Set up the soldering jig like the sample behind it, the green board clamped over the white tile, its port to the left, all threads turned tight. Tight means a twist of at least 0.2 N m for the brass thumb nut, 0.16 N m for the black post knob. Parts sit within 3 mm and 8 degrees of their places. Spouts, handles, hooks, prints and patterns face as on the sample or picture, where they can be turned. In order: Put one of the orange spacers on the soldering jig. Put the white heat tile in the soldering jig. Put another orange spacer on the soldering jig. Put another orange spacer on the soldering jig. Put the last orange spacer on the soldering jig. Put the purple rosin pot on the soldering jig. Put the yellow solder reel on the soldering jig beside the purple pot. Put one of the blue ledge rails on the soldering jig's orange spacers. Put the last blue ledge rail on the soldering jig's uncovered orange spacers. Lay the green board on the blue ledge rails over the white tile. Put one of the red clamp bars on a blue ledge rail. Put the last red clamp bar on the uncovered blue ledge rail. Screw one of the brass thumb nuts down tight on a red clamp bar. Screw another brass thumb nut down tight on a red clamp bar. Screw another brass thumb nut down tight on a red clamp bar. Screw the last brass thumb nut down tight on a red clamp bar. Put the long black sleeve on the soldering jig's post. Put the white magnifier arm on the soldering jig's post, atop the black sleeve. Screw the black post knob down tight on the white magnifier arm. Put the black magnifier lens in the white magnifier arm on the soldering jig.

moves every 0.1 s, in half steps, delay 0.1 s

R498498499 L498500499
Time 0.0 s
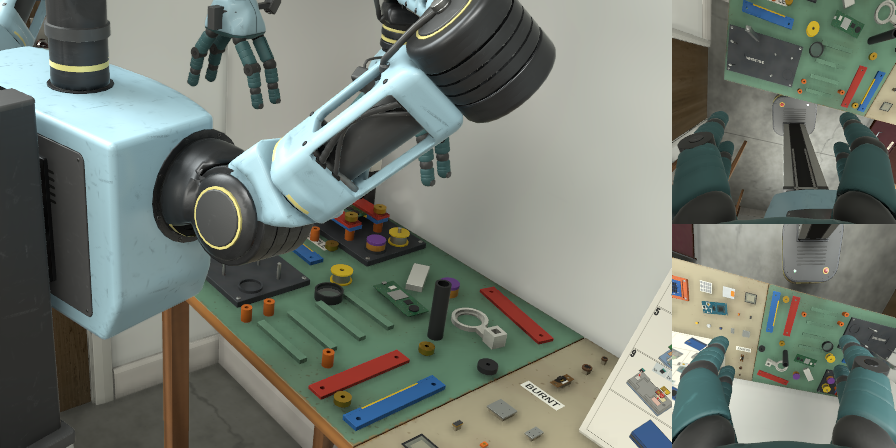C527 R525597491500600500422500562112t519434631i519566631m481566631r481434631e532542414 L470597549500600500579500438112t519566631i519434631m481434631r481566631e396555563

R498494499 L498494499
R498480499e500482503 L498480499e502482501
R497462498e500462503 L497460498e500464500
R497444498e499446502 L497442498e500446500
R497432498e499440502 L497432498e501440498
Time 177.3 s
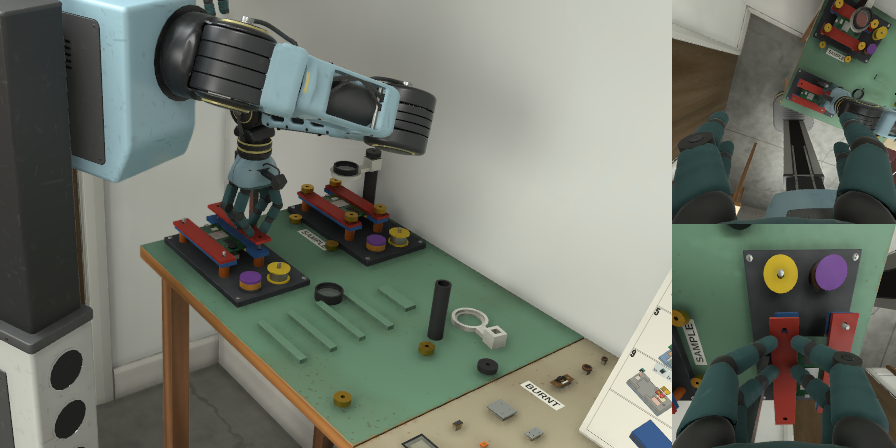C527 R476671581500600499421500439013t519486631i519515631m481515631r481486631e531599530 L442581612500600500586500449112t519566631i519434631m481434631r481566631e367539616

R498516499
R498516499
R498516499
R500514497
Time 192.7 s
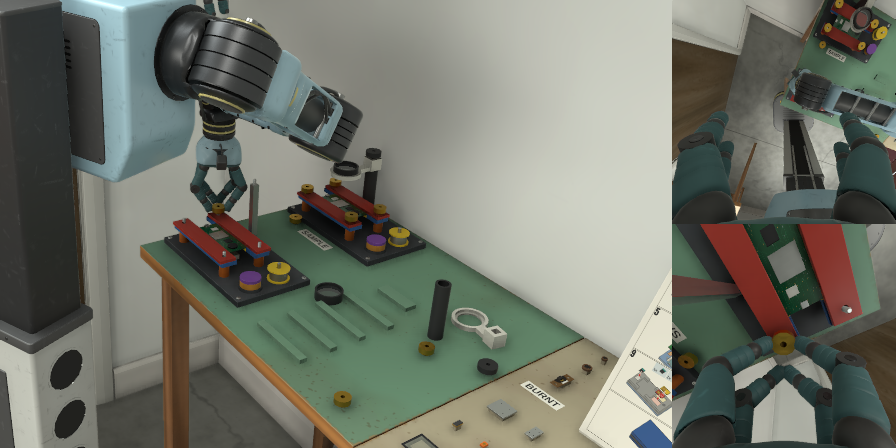C527 R458673608500600500400500490018t519483630i519517630m481505631r481495631e505611548 L442581612500600500586500449112t519566631i519434631m481434631r481566631e367539616

R511500496501572498500
hold
hold
hold
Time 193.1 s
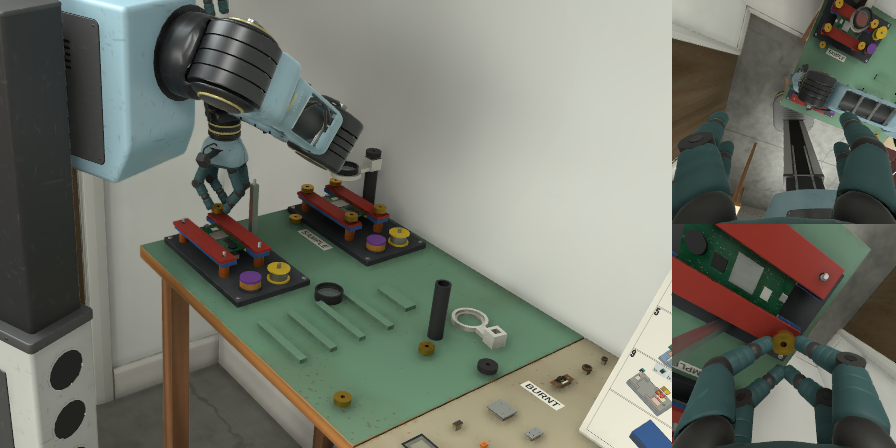C527 R460674608500600500407500537018t519483630i519517630m481505631r481495631e505613546 L442581612500600500586500449112t519566631i519434631m481434631r481566631e367539616

hold
R498502499500500500500
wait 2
Rt500514495i500477489m500477486r500523486
Rt500505498i500492497m500492496r500508496
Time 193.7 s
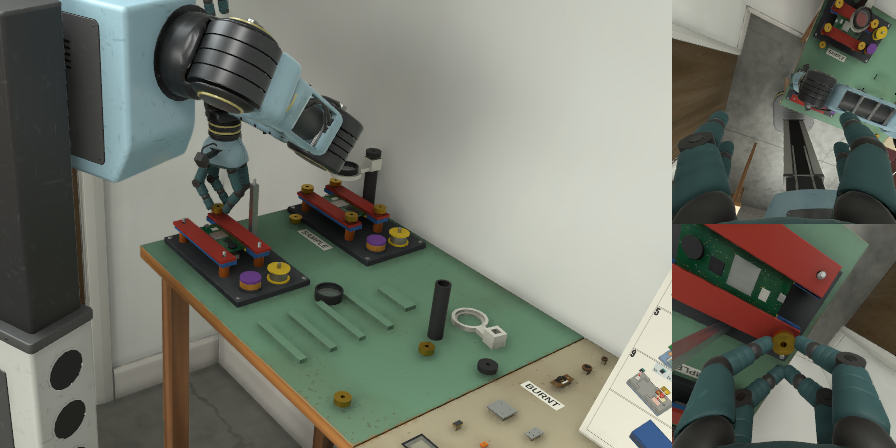C527 R460674608500600500408500540019t519482630i519517630m481505631r481495631e505613546 L442581612500600500586500449112t519566631i519434631m481434631r481566631e367539616

Rt500499500i500501500m500501500r500499500
R498500499500492500500t500497500i500503500m500503500r500497500
R494500501500470500500t500496500i500505500m500505500r500495500
R488500499502440501500t500491501i500510501m500517500r500483500
R485498493502404501500t500491501i500508501
R484496488502376501500t500496501i500502501
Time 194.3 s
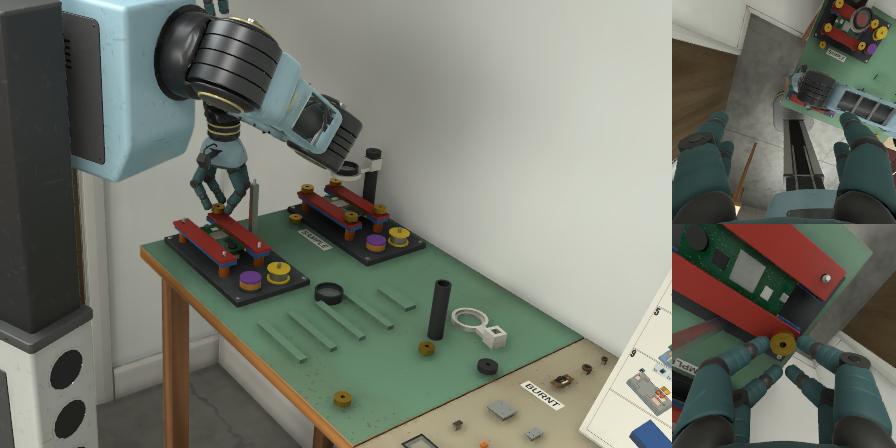C527 R460674608500600499404500528029t519477630i519522631m481511631r481489631e505613546 L442581612500600500586500449112t519566631i519434631m481434631r481566631e367539616

R486496482500358500500t500503500i500499500
R489496481500350500500t500504500
R494498482500348500500
R494498485500348500500
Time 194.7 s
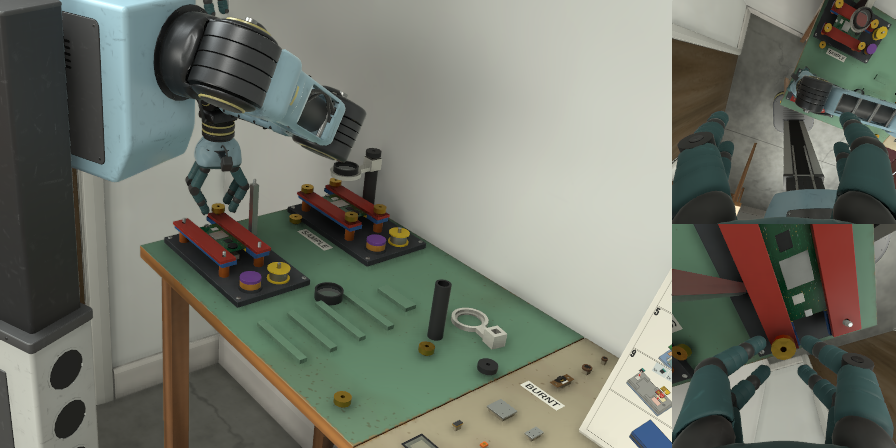C527 R457674606500600500409500458034t519475631i519525631m481524631r481476631e507609548 L442581612500600500586500449112t519566631i519434631m481434631r481566631e367539616

R496498486500348500500
R497500488500346500500
R498500486500346500500
R500500487500346500500
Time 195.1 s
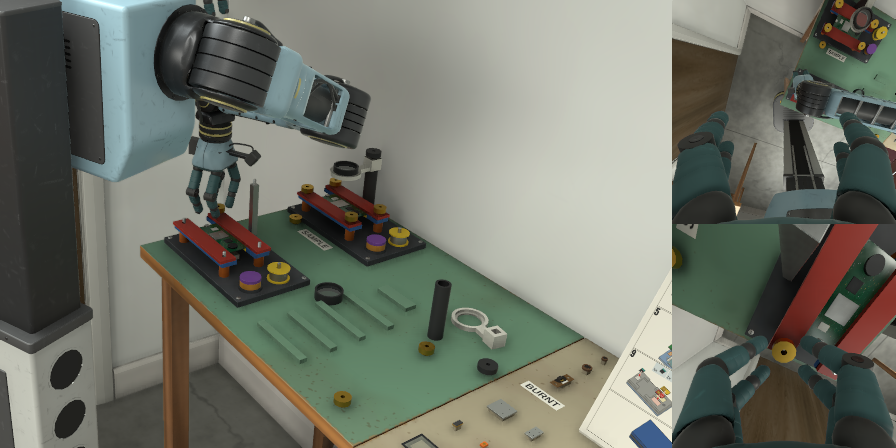C527 R457673604500600500470500405033t519475631i519525631m481524631r481476631e508605549 L442581612500600500586500449112t519566631i519434631m481434631r481566631e367539616

R503498487500348500500
R504498488500348500500
R506498489500348500500
R507498491500346500500
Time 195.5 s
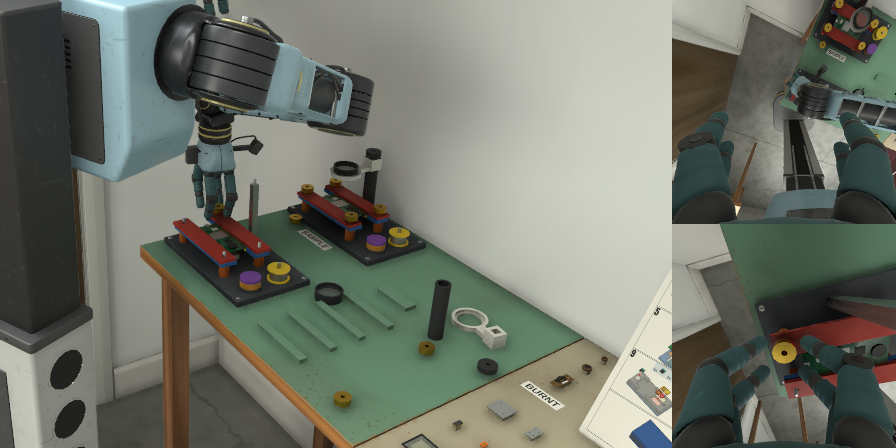C527 R457674602500600500551500414033t519476631i519525631m481524631r481476631e510601550 L442581612500600500586500449112t519566631i519434631m481434631r481566631e367539616

R511498493500346500500
R511500493500346500500
R511498496500346500500
R511500499500348500500
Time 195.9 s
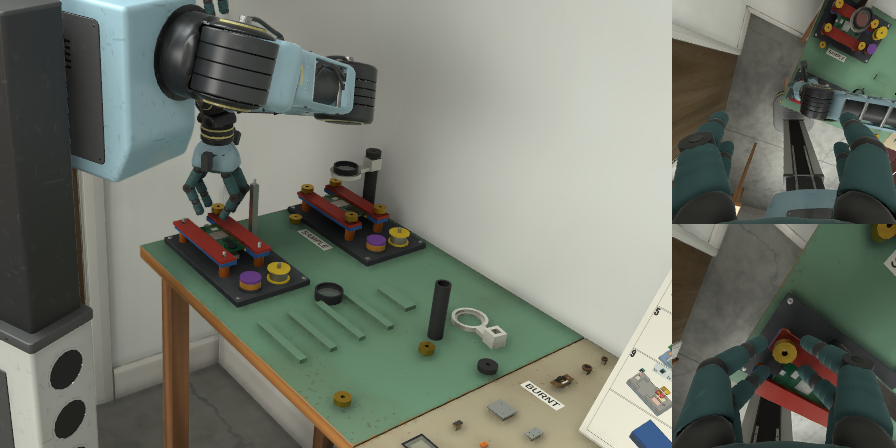C527 R458673601500600500598500480033t519476631i519525631m481524631r481476631e512597551 L442581612500600500586500449112t519566631i519434631m481434631r481566631e367539616

R512498501500348500500
R510500503500348500500
R512498504500346500500
R513498506500346500500
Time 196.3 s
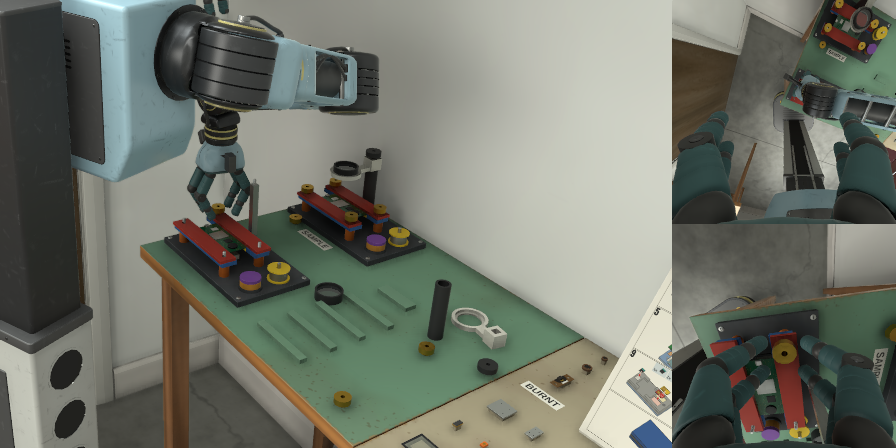C527 R460673602500600500581500559033t519476631i519525631m481524631r481476631e512593552 L442581612500600500586500449112t519566631i519434631m481434631r481566631e367539616

R517498508500346500500
R517498511500350500500t500505500i500495500m500495500r500505500
R512500514500366500500
R507500513500388500500t500505500i500495500m500495500r500505500
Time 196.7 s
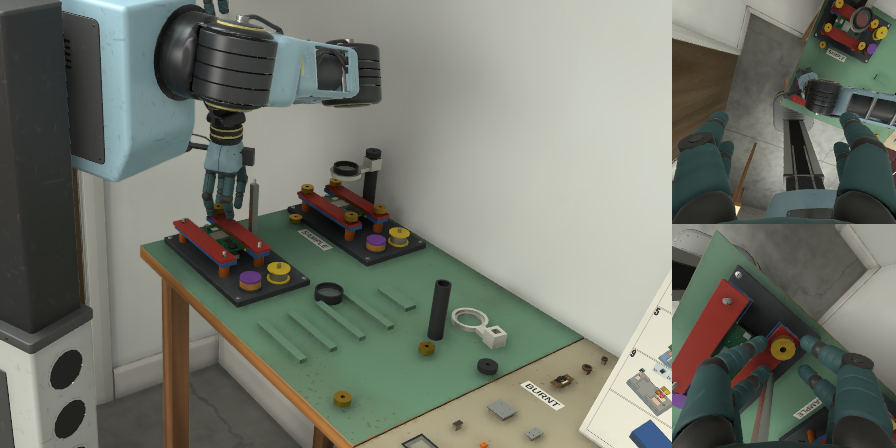C527 R462673603500600500510500599032t519476631i519524631m481523631r481476631e513591553 L442581612500600500586500449112t519566631i519434631m481434631r481566631e367539616

R503500510500426500500t500505500i500495500m500495500r500505500
R499498504500460500500t500502499i500497499m500497499r500503499
Rt500508497i500487496m500488496r500513496
R500498497500500500500t500516493i500477489m500478489r500523489
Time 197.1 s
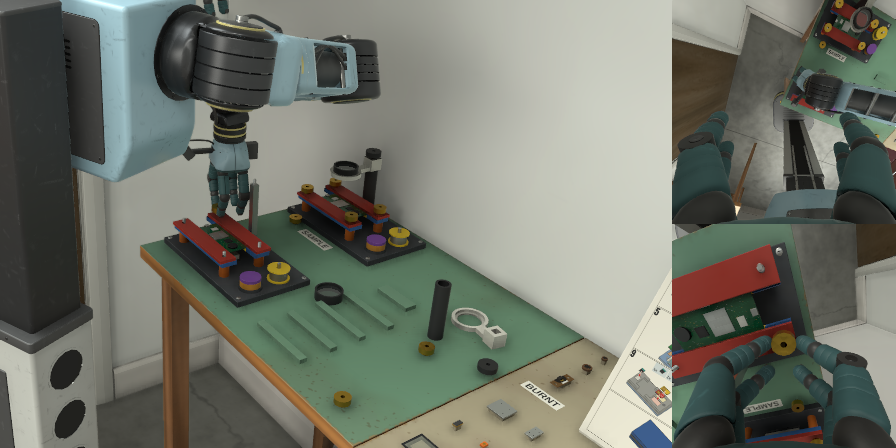C527 R463674605500600500462500592023t519481631i519519631m481517631r481482631e512590553 L442581612500600500586500449112t519566631i519434631m481434631r481566631e367539616

R501498493500528500500t500520491i500471485m500473485r500527485
R503498487500560500500m500480489r500519489
R502498481500600500500t500520492i500472486m500484492
R500498477500628500500t500519492r500515492
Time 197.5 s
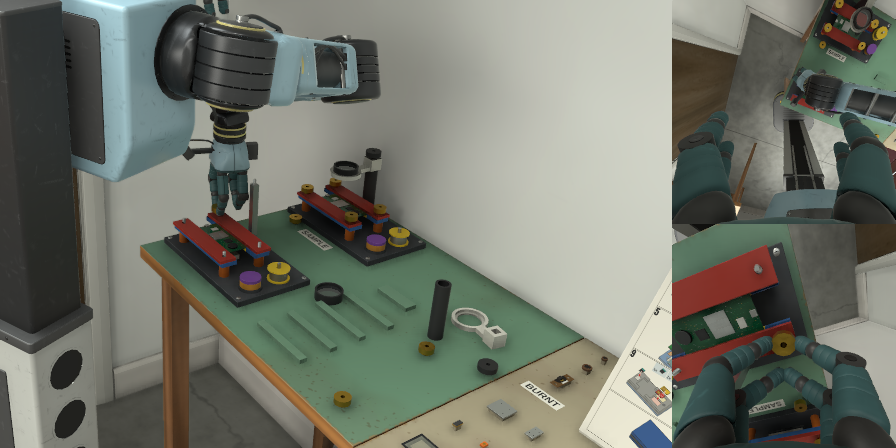C527 R463674605500600500471500596019t519482630i519517630m481506626r481495626e512590553 L442581612500600500586500449112t519566631i519434631m481434631r481566631e367539616

R495498473500646500500m500485492
R491498475500654500500t500518493i500473487r500514492
R486498476500658500500i500474488m500487493r500514493
R482498481500660500500t500517493i500475488r500513493
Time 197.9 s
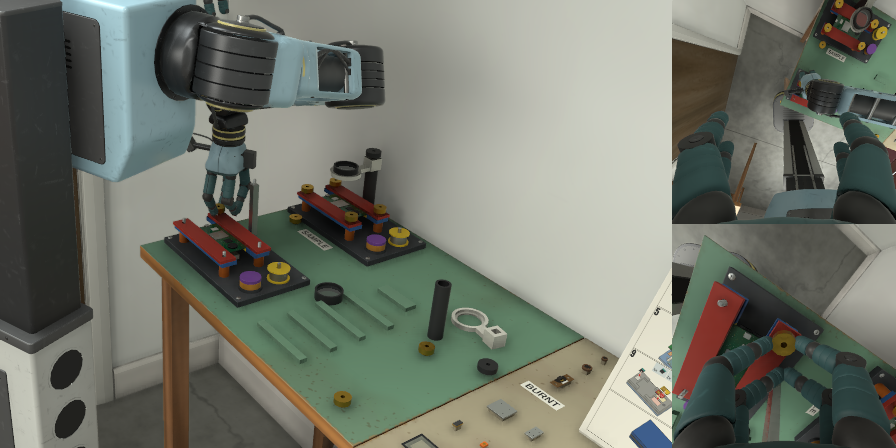C527 R463674601500600500543500590019t518483630i519517630m481505626r481494626e514592551 L442581612500600500586500449112t519566631i519434631m481434631r481566631e367539616

R480498484500660500500t500516494i500475489m500488494r500512494
R476498489500660500500t500515494i500476489m500489494r500511494
R474498495502660501500t500514495i500477490m500490495r500510495
R474498500502658501500i500478490m500491495
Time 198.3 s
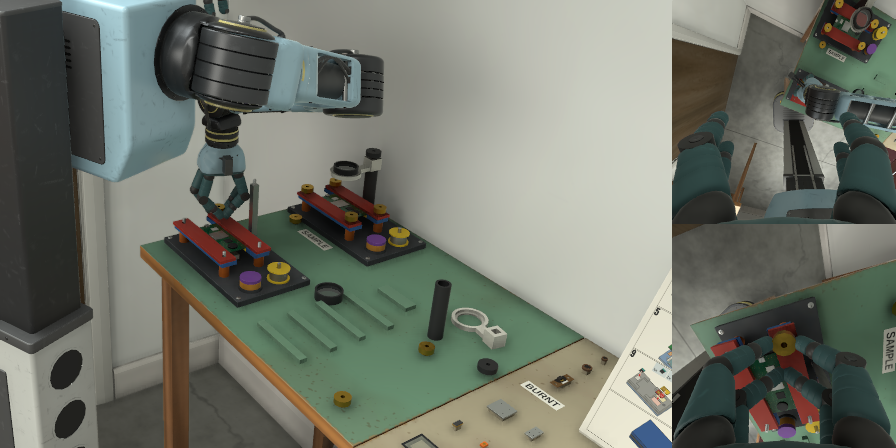C527 R460674599500600500597500526019t518483630i519518631m481505627r481494627e514595550 L442581612500600500586500449112t519566631i519434631m481434631r481566631e367539616

R475498506502658501500i500478491m500491496r500509496
R477498510500658500500t500513495i500479491
R480498515500660500500m500492496r500508496
R484498518500660500500t500512496i500480491
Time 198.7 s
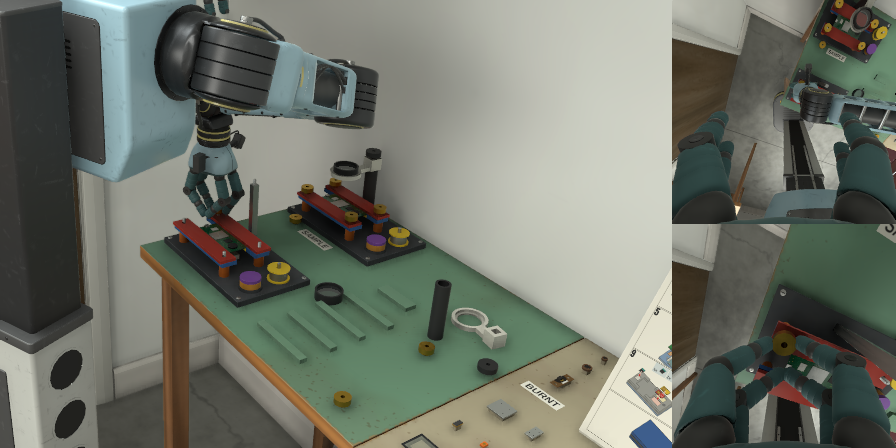C527 R456674600500600500582500443019t518483630i519518631m481506627r481494627e511599550 L442581612500600500586500449112t519566631i519434631m481434631r481566631e367539616

R490498520500658500500i500480492m500493497r500507497
R494498521502658501500i500481492
R500498523503658500500t500511496m500494497
R505498522501660498500i500482493r500506497
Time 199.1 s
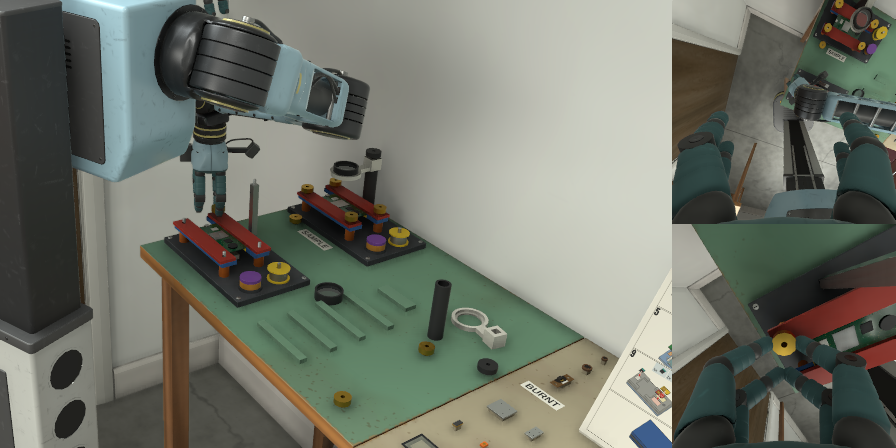C527 R454674603500600499510499400019t518483630i519518631m481506627r481494627e508603551 L442581612500600500586500449112t519566631i519434631m481434631r481566631e367539616

R510500520500658500500m500495497
R515500517500658500500t500510497m500495498r500505498
R517500514500658500500
R521498509500660500500i499483494m500495498
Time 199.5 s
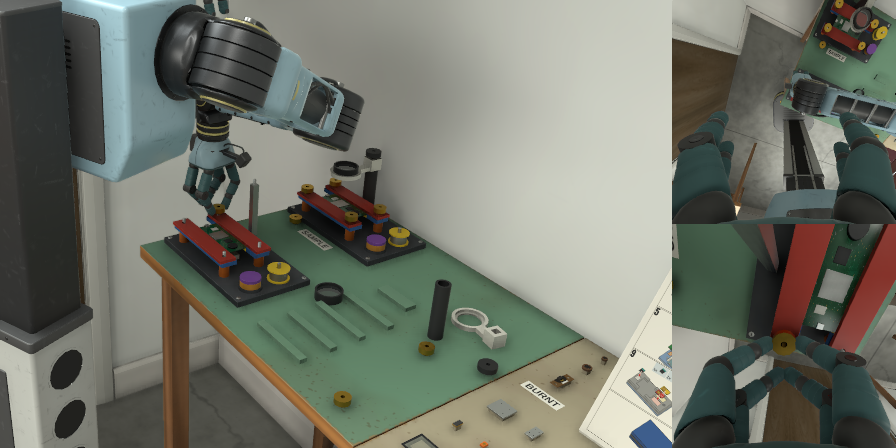C527 R455674607500600500431500428019t518482630i519518631m481506627r481494627e505607550 L442581612500600500586500449112t519566631i519434631m481434631r481566631e367539616

R525498504500660500500
R526500500501656498500i499485494m500496498r500504498
R522500495501640498500t501510497i499486495m500497499
R518500494500616500500t501509497i499486495m500498499r500502499
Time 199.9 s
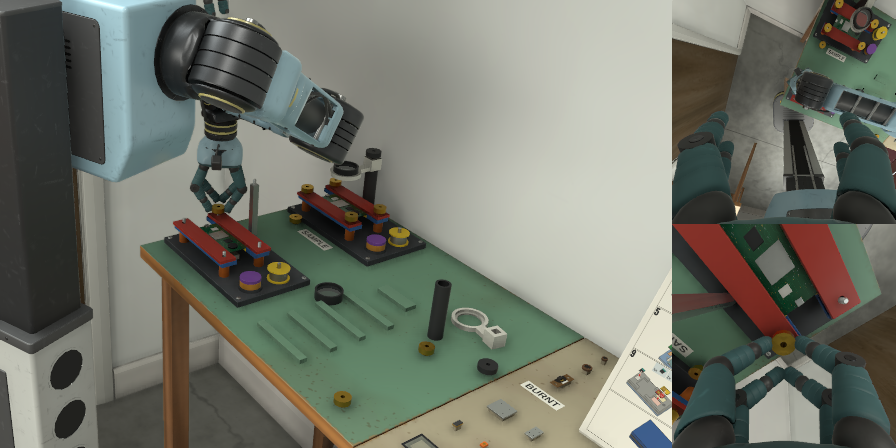C527 R459674608500600500400500506020t518482631i519518631m481506627r481494628e505611547 L442581612500600500586500449112t519566631i519434631m481434631r481566631e367539616

R512500494500578500500i499487495
Ri499487495m500498499
Rt500508497i499488495r500502499
hold
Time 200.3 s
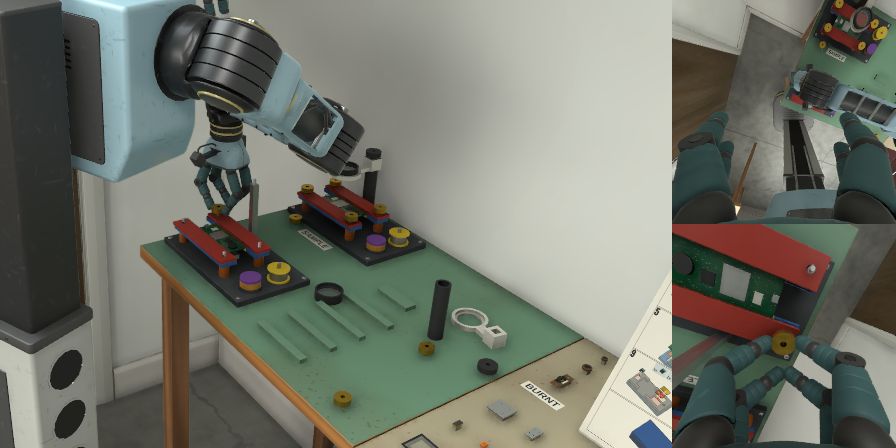C527 R461674607500600500416500554020t519482631i519518631m481507628r481493628e505614545 L442581612500600500586500449112t519566631i519434631m481434631r481566631e367539616

hold
Rt500510497i499486495m500497498r500504498
Rt500508498i500488496
Rt500503500i500496499m500499500r500501500
Rt500499500i500501500m500501500r500499500
Rt500497500i500503500m500503501r500496501
R498498499500494500500t500495500i500505500m500505501r500494501
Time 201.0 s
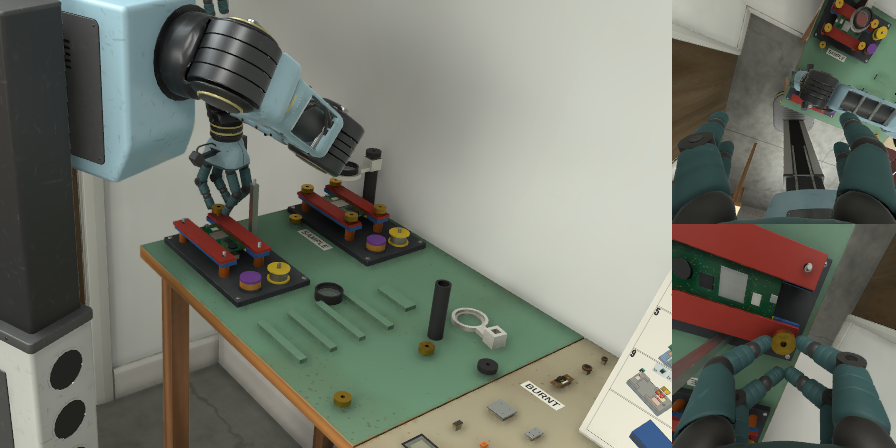C527 R461674607500600500417500556022t519480631i519519631m481507628r481493628e505614545 L442581612500600500586500449112t519566631i519434631m481434631r481566631e367539616

R496498499500470500500t500493500i500507500m500512502r500488502
R488498499500438500500t500496500i500504500m500513502r500487502
R484498495500402500500t500499500m500512502r500489502
R482500491500372500500
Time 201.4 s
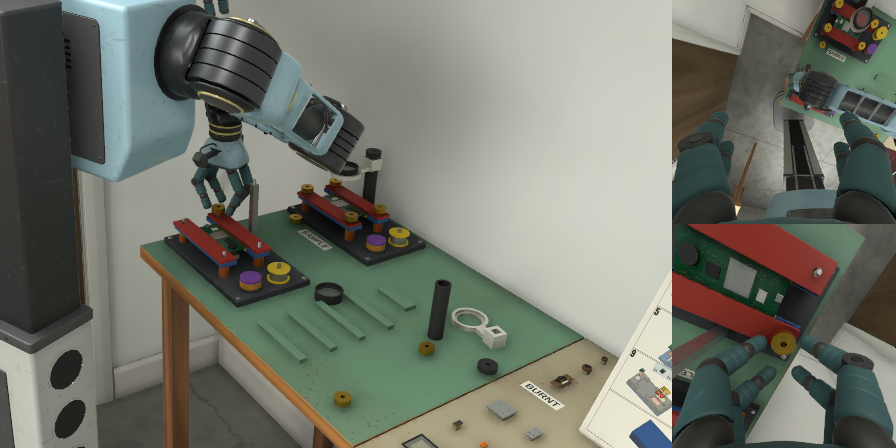C527 R460674607500600500408500539034t519474631i519525631m481518630r481482630e505613546 L442581612500600500586500449112t519566631i519434631m481434631r481566631e367539616

R483498486500354500500r500496501
R487500484500346500500m500502501
R490498484500344500500
R491498485500342500500
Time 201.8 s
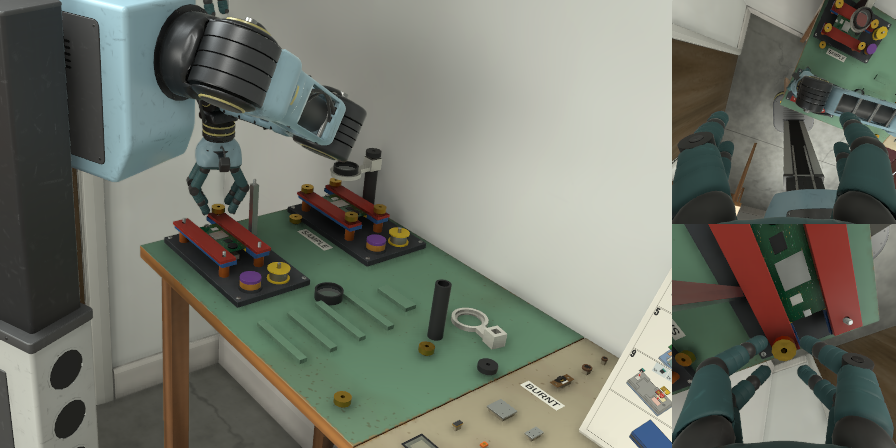C527 R458674606500600500407500464033t519475631i519525631m481523631r481477631e506610548 L442581612500600500586500449112t519566631i519434631m481434631r481566631e367539616

R493498487500342500500m500501500
R494500488500342500500
R497500488500342500500
R498500486500342500500
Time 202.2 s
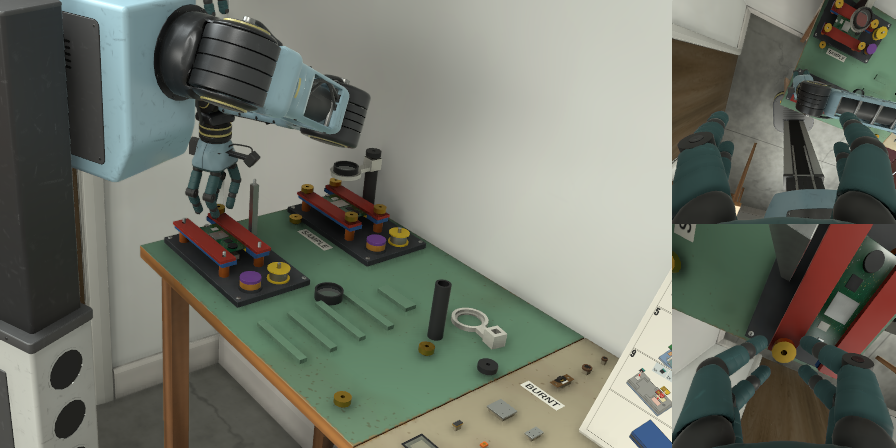C527 R457674604500600500467500406033t519475631i519524631m481524631r481476631e508605549 L442581612500600500586500449112t519566631i519434631m481434631r481566631e367539616

R501498486500342500500
R504498488500342500500
R507498488500342500500
R507498491500342500500
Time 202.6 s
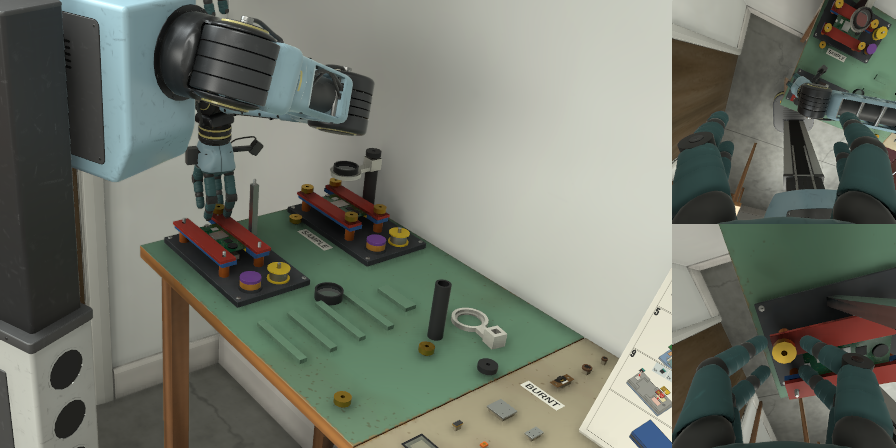C527 R457674602500600500550500414033t519475631i519524631m481524631r481476631e510601550 L442581612500600500586500449112t519566631i519434631m481434631r481566631e367539616

R509498492500342500500
R511498493500342500500
R511498496500342500500
R512500497500342500500
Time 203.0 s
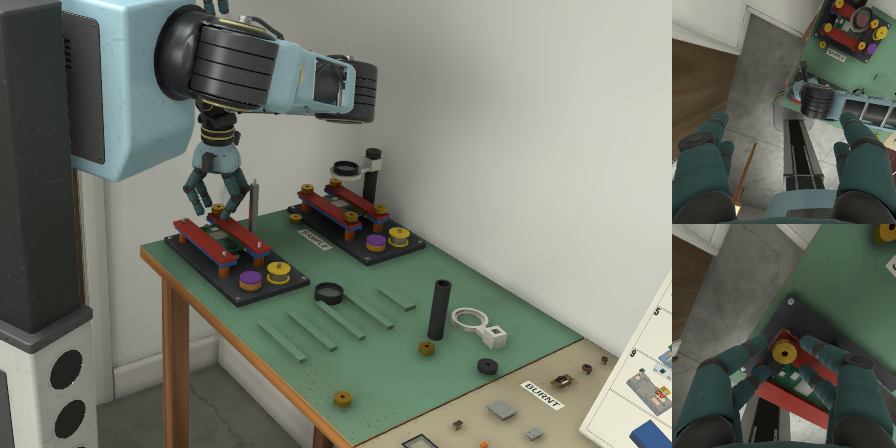C527 R458674601500600500598500482033t519475631i519524631m481524631r481476631e512597551 L442581612500600500586500449112t519566631i519434631m481434631r481566631e367539616

R512500501500342500500
R512500501500342500500
R512498504500342500500
R513498506500342500500
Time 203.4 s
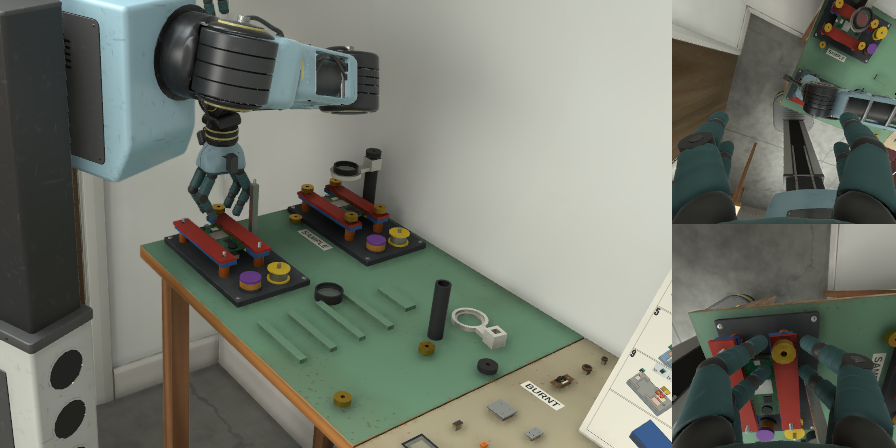C527 R460674602500600500578500563033t519475631i519524631m481524631r481476631e512594552 L442581612500600500586500449112t519566631i519434631m481434631r481566631e367539616

R517498508500342500500
R516498512500344500500t499505500i500495500m500495500r500505500
R512498514500360500500
R507498513500384500500t500505500
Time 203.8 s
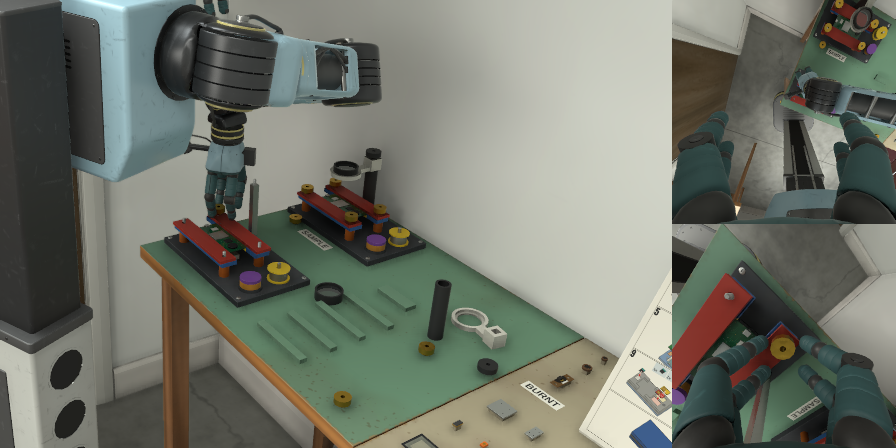C527 R462674604500600500503500600029t519478631i519523631m481523631r481478631e513591553 L442581612500600500586500449112t519566631i519434631m481434631r481566631e367539616

R503500510500424500500t500505500i500495500m500495500r500505500
Rt500501500i500499500m500499500r500501500
R500500500t500506498i500491497m500491497r500509497
R500498497500500500500t500514494i500480492m500481492r500519492
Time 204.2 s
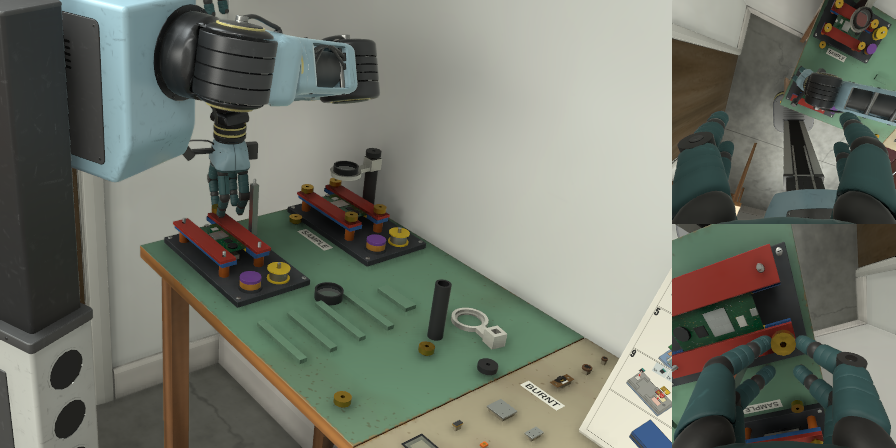C527 R463674605500600500462500593023t519480632i519519631m481518631r481482631e512590554 L442581612500600500586500449112t519566631i519434631m481434631r481566631e367539616

R501498493500528500500t500521490i500470485m500471485r500528485
R501498488500560500500m500477488
R502498481500598500500t500520491m500484491r500516491
R500498477500628500500t500519492i500472486m500486492r500515492
